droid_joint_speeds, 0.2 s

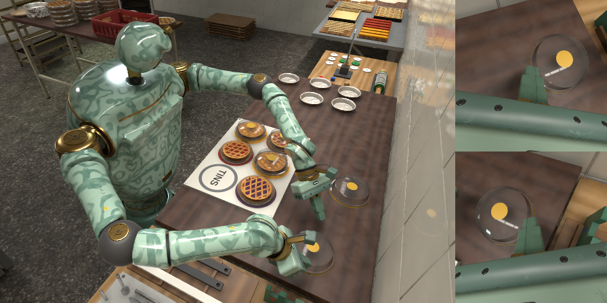R joints 97 34 -89 72 -111 54 -10, 723 -160 73, 54 38 -76, 57 -82 0, 0. L joints 107 11 -109 62 -103 45 11, 723 6 73, 53 -36 -77, -57 -82 0, 0. Torso joints 245. Base. Camera 707 -590 790, -33 67 -66, 89 45 0

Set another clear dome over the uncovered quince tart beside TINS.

[-0.22, -0.06, 0.00, -0.10, -0.05, -0.21, 0.03, 1.00, -0.20, -0.06, -0.04, -0.08, -0.12, -0.17, 0.12, 1.00, 0.000, 0.000, 0.000, 0.00]
